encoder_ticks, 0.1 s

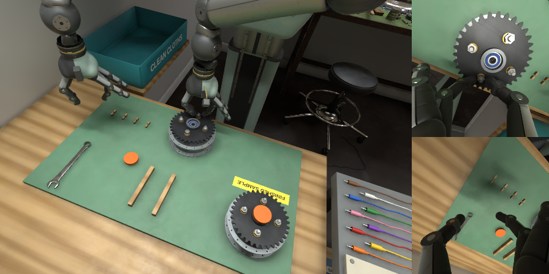R joints 115 64 -127 110 -74 6 3, 466 -390 145, -1 0 -100, -64 77 0, 58, tips 0 -39 145, 23 103 129, 0 37 146, -23 101 131. L joints 103 -8 -113 109 -63 5 -42, 343 -90 103, 0 0 -100, 39 -92 0, 15, tips 0 18 144, 23 -93 137, 0 -15 146, -23 -91 138. Torso joints 761. Base. Camera 869 65 626, -64 -15 -76, -34 94 10
3361,2779,605,3298,1209,2112,2082,58,0,-39,145,23,103,129,0,37,146,-23,101,131,3219,1956,768,3285,1332,2100,1571,15,0,18,144,23,-93,137,0,-15,146,-23,-91,138,761,0,0,2048

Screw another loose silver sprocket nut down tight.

3361,2779,605,3298,1209,2112,2082,58,0,-38,145,23,103,129,0,37,146,-23,103,129,3179,1969,796,3279,1288,2077,1857,13,0,17,145,23,-102,130,0,-14,146,-23,-102,129,761,0,0,2048
